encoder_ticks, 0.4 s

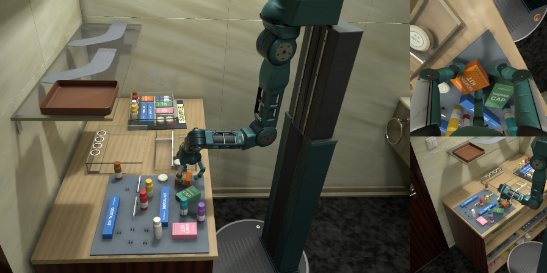R joints -5 -6 107 -40 -94 -101, 358 -48 48, 1 0 -100, -19 98 0, 55, tips 0 -38 152, 26 15 150, -34 19 152. Torso joints 752. Base. Camera 592 1033 1014, -22 -79 -57, -97 24 4
1992,1981,3263,1592,975,896,55,0,-38,152,26,15,150,-34,19,152,752,0,0,2048

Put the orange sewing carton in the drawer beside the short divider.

2153,2014,3362,1625,971,680,40,0,-32,150,25,14,150,-26,15,150,752,0,0,2048
